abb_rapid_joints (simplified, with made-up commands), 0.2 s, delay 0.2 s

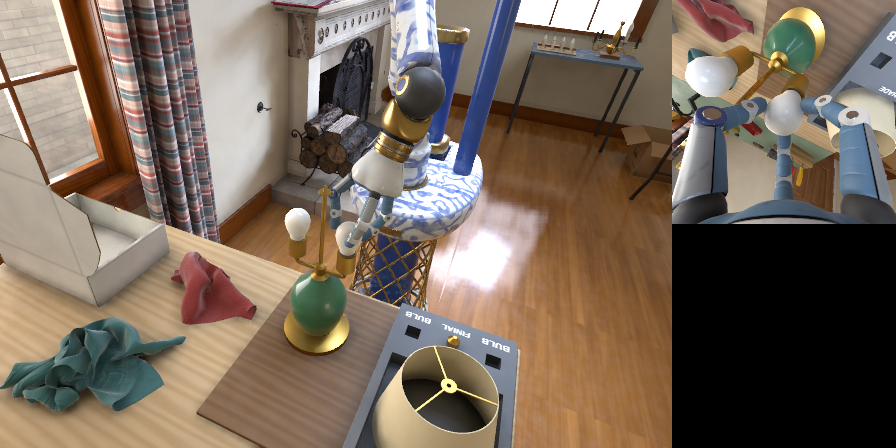R joints 31 13 49 116 -39 49 -38, 498 25 287, 29 -24 -93, 20 96 -18, 44, tips 0 -30 146, 26 15 146, -26 15 146. Torso joints 552. Base. Camera 1039 202 704, -76 -29 -58, -40 91 7
MoveAbsJ [31.0,13.4,49.5,116.4,-39.3,48.6,-38.3], v10, fine, tool0;
g_MoveTo 44.0;
Set_thumb [0.0,-30.5,146.2];
Set_index [25.8,14.9,145.7];
Set_middle [-25.8,14.7,146.1];
Set_torso [552.4];
Set_base [0.0,0.0,0.0];

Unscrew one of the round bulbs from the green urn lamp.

MoveAbsJ [20.7,21.8,44.3,106.0,-41.2,65.5,-7.4], v300, fine, tool0;
g_MoveTo 47.0;
Set_thumb [0.0,-31.3,146.1];
Set_index [26.8,15.9,145.7];
Set_middle [-26.8,15.0,146.0];
Set_torso [553.5];
